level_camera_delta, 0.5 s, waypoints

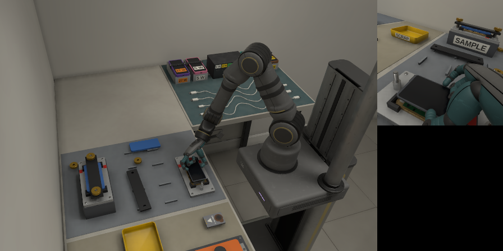R 64 952 877, 18 83 -52, -94 -1 -34, 31, tips 14 11 92, 13 71 92, 5 38 54. Base. Camera 988, 3 64 77, 100 -4 0

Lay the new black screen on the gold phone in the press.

R500518501500500500485t498511497i502486496m500500499 B500500500
